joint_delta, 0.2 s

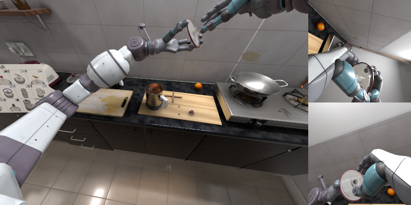R joints 143 62 -97 121 70 -41 101, 716 -99 468, 22 76 -61, 97 -18 14, 51, tips 21 22 153, 34 94 155, 9 94 154. L joints 86 37 -50 98 141 -38 76, 736 -53 435, -32 -76 57, -57 63 53, 107, tips 20 5 154, 30 -120 155, 6 -125 155. Torso joints 443. Base. Head 10 47. Camera 213 14 548, 67 12 -73, 17 -99 0

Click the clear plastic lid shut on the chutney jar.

R492490501500482500517499t500500499i500500500m500500500 L500500500500500500500485t502490501i499511501m500500500 B500500500
